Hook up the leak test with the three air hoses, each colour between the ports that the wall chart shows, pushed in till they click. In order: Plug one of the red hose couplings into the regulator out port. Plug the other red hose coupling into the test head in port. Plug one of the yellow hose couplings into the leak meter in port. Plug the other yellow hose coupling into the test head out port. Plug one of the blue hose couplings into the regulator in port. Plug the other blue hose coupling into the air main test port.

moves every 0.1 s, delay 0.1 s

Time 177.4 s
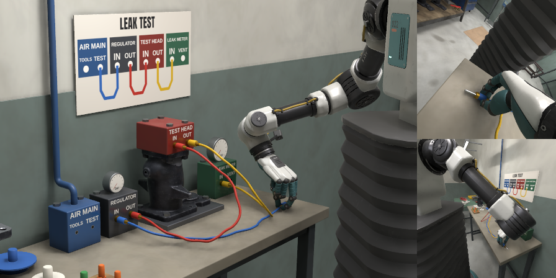C513 R554648702500600500575500433008t514535624i525557626m506557625r490541557l479541552e605566721

R515483473505510499500i493473487r500501499l500501499
R522489462506515498500
R524494458506518498500
R520497461505519498500t508549470r500502499
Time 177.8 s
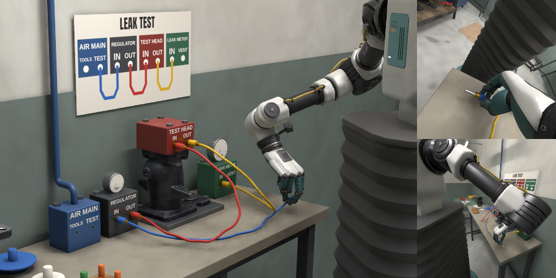C513 R561643692502600507564504423007t514535624i525557626m506557625r490542556l478542551e610559725

R514497464504520499500
R507497468504520500500
R503497471503521501500
R499497474502521502500
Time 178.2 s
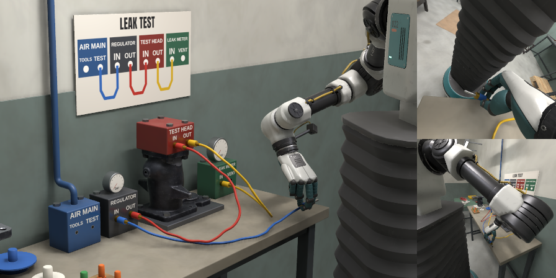C513 R566642679505599512541509409007t513535624i525557626m506557625r490543556l478542551e617562723

R497496476501520502500
R494496477501520502500
R493496478501520503500
R492496479500521503500
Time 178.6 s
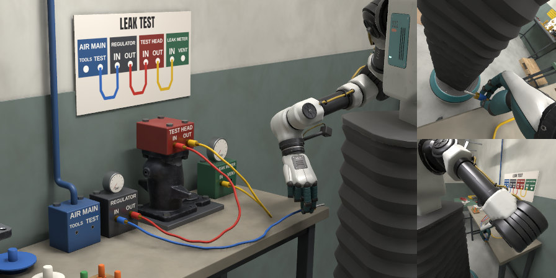C513 R565641670506599513514512402007t513535624i525557626m506557625r490543556l478542551e624565719

R491495480499521503500
R490495482498520503500
R491495482498519503500
R491495482497520503500
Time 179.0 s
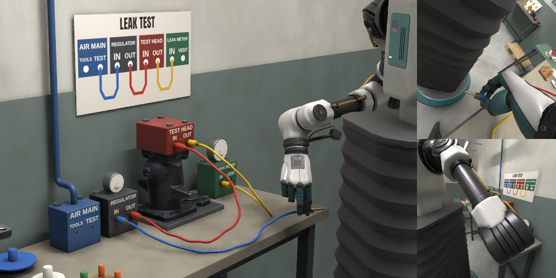C513 R562639662505599509485510402007t513535624i525556626m506557625r490543556l478542551e630570714

R491495483496520503500
R492495484496519502500
R493495486496518502500
R494496489497514502500
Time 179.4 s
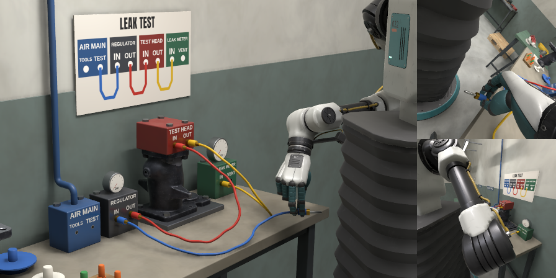C513 R559638656504600503459504409007t513535624i525556626m506557625r490543556l478542551e637574705

R496497492498510501500
hold
R499499497
hold
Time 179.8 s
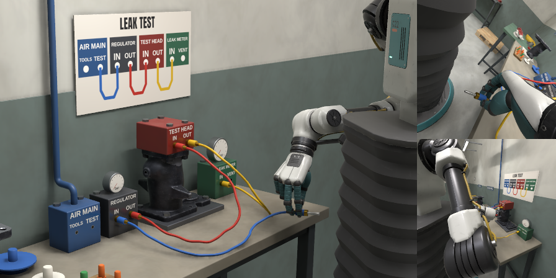C513 R558637654503600500449501414007t513535624i525556626m506557625r490543556l478542551e640576701

hold
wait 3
R499500498
hold
hold
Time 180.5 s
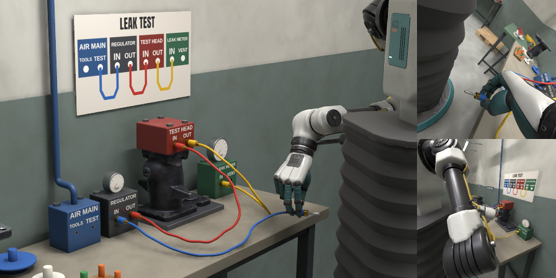C513 R558637653503600500449501414007t513535624i525556626m506557625r490543556l478542551e640577701

hold
B503502500
B510508500
B520518500
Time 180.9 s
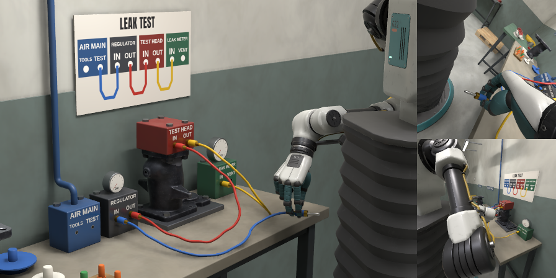C513 R557637653503600500449501414007t513535624i525556626m506557625r490543556l478542551e639577699

B530527500
B539534500
B545539500
B549543500
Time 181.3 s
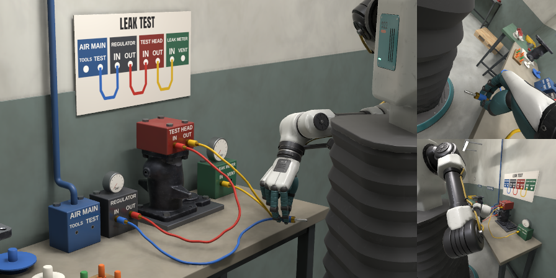C513 R544637636503600500449501414007t513535624i525556626m506557625r490543556l478542551e627578682

B548542501
B546539501
B540534500
B532528500
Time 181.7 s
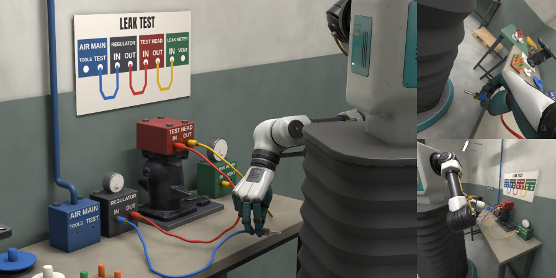C513 R528637616503600500449502414007t513535624i525556626m506557626r490543556l478542551e611576664

B522519500
B512510500
hold
hold
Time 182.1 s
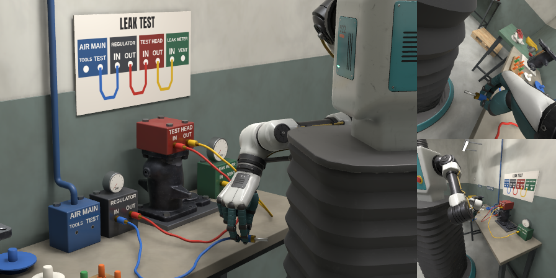C513 R522637609503600500449502414007t513535624i525556626m506557626r490543556l478542551e606576658

R501499501
hold
hold
hold
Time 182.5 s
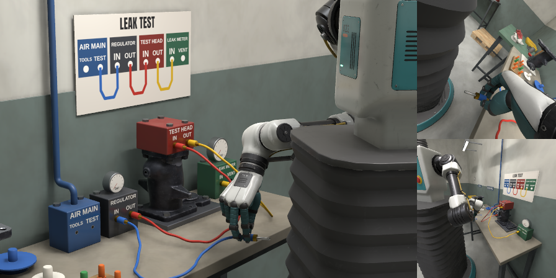C513 R523637611503600500449501414007t513535624i525556626m506557626r490543556l478542551e606577658

hold
hold
hold
hold
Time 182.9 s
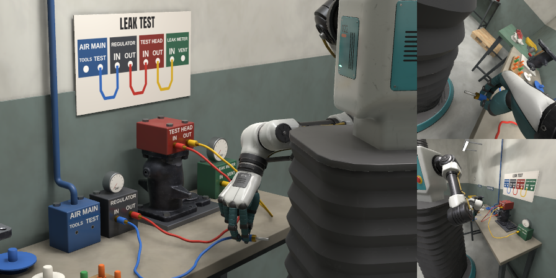C513 R523637610503600500449501414007t513535624i525556626m506557626r490543556l478542551e606576658

hold
R496497496499503498500
R493495494498506497500
R489491491497511494500
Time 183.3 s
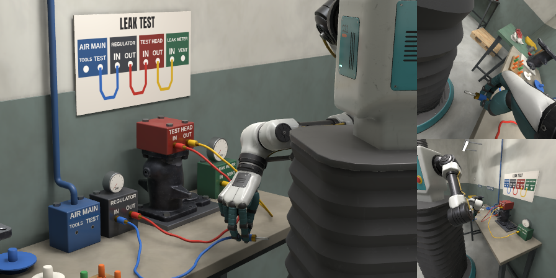C513 R522636609505600498446501416007t513535624i525556626m506557626r490543556l478542551e605578657

R486488489496515492500
R482485486494520489500
R479483484493523487500
R477481484493525486500
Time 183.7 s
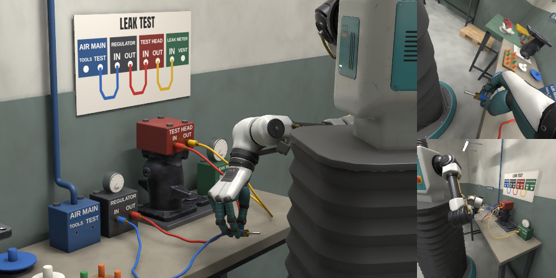C513 R516631604517598488427504432007t513535624i525556626m506557626r490543556l478542551e600584650

R476481485493527486500
R477482487493527486500
R477484488493528486500
R477485491494528486500
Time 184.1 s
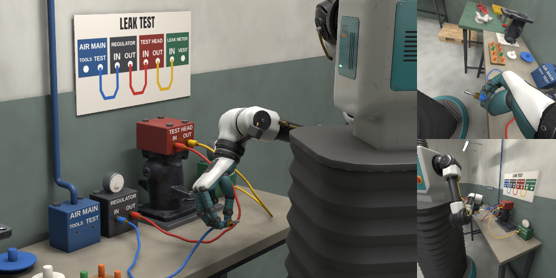C513 R508624598528591470409516462007t513535624i525556626m506557626r490543556l478542551e592591641

R476488494495528487500
R476490496496528487500
R475492498496528487500
R475495500496528487500
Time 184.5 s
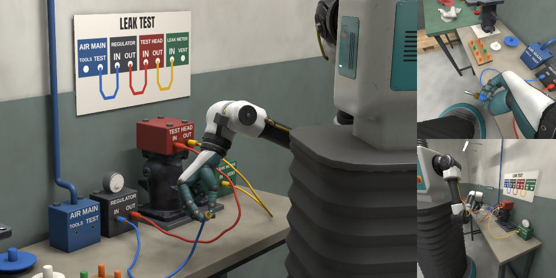C513 R499620596529583453405531497007t513535624i525556626m506557626r490543556l478542551e584596633

R475498502496528487500
R475500503497528487500
R474502504498529487500
R474504505498529487500
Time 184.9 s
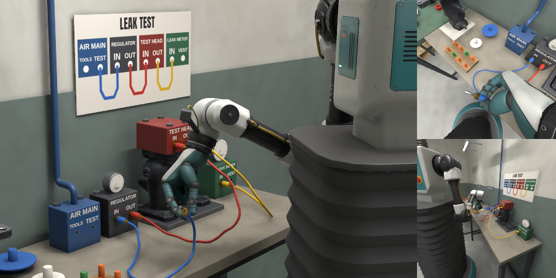C513 R488620597522576439418548530007t513535624i525556626m506557626r490543556l478542551e574598627

R474506507498528487500
R474508508499528487500
R474509510500528487500
R474510510501529487500
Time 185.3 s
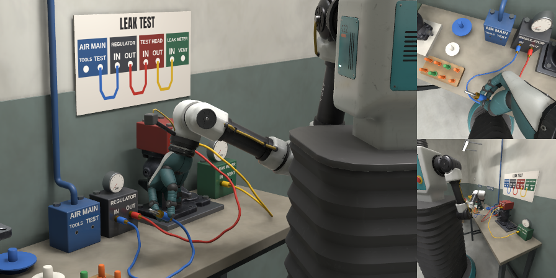C513 R477623600510572431445562556007t513535624i525556626m506557625r490543556l478542551e563599623

R474511511501529488500
R475511510502529488500
R476511510503529488500
R477511510504529489500
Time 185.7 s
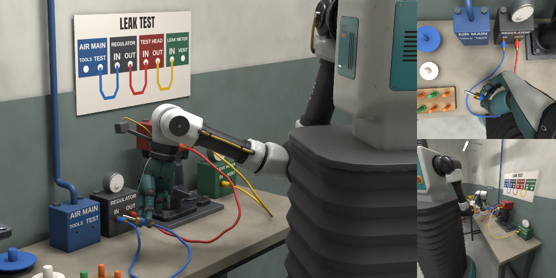C513 R466628605495573431483567572007t513535624i525556626m506557625r490543556l478542551e552597619

R478511510505529489500
R481510510506528489500
R483510510507528489500
R486510510509528489500
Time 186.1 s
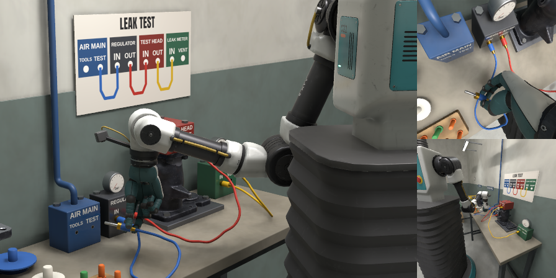C513 R458633609482579442522561576007t513535624i525556626m506557625r490543556l478542551e541594614

R487510510510528489500
R491509510511527489500
R494509511511525490500
R496507511509520492500
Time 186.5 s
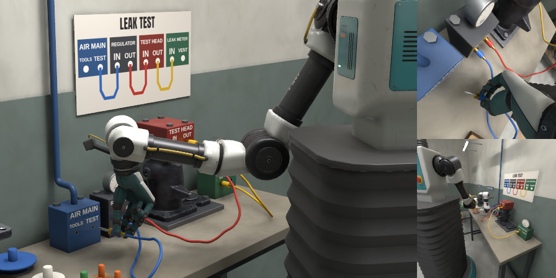C513 R453638615476589462558544569007t513535624i525556626m506557625r490543556l478542551e530589609

R495505511507516493500
R492502511505509496500
R490500511503504498500
R492499508
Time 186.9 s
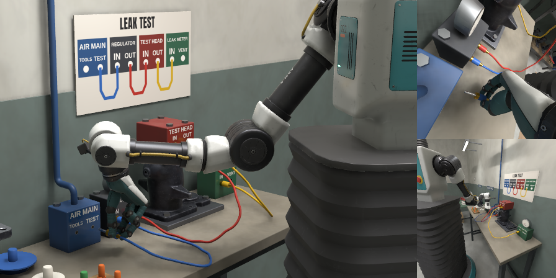C513 R450640620478593472570535562007t513535624i525556626m506557626r490543556l478542551e523584609

R495498504
R499498501
R500498500
hold
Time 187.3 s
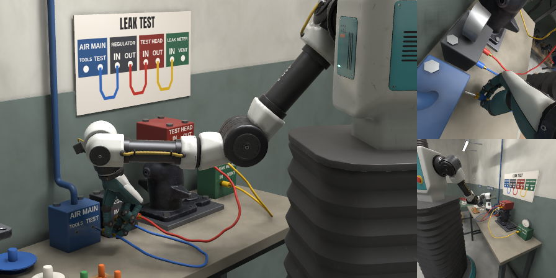C513 R448640621478594473571535562007t513535624i525556626m506557626r490543556l478542551e521583610

hold
hold
hold
hold
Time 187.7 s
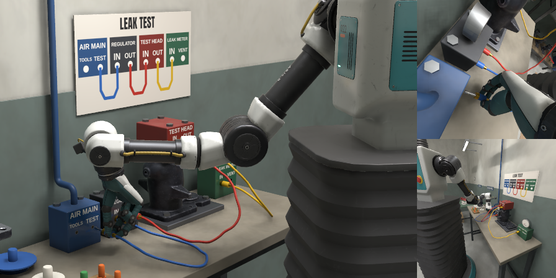C513 R448640621478594472570535562007t513535624i525556626m506557626r490543556l478542551e521583610

R502497500
hold
R502497500
hold
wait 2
